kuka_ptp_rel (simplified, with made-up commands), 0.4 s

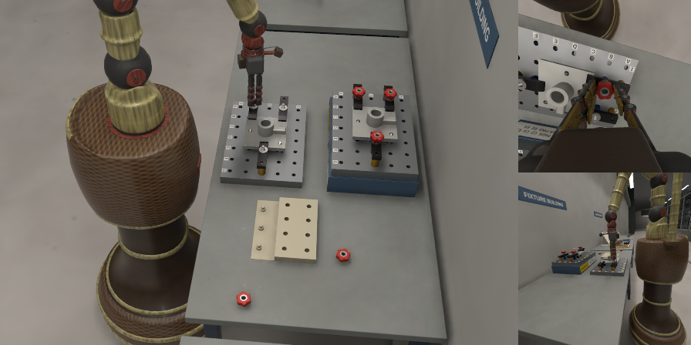R joints -34 1 40 114 0 25 -163, 355 222 128, -1 0 -100, -28 96 0, 37. Torso joints 272. Base. Camera 494 -1280 1427, -5 67 -74, 100 8 0

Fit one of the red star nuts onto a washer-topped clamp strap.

PTP_REL {A1 0.03, A2 0.58, A3 0.46, A4 -0.27, A5 0.01, A6 -0.78, A7 -0.05}
GRIP(27.1)
